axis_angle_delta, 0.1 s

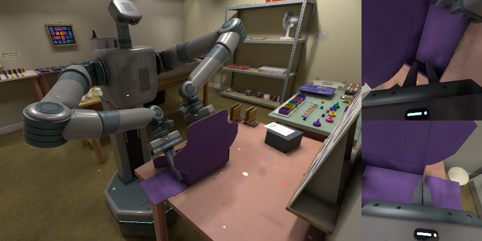R 591 -113 20, 64 0 -77, -6 -100 -5, 2. L 590 72 71, 50 8 -86, -81 -31 -50, 26. Base. Camera 999 -449 524, -68 58 -45, 66 75 -3

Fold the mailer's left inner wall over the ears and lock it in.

right position: 0.1 -0.3 -1.9; rotation: -0.76 0.63 0.14 3.2; gripper: 0.0
left position: 0.5 1.1 0.9; rotation: -0.43 0.25 0.87 20.7; gripper: 2.7
base: 0.0 0.0 0.0
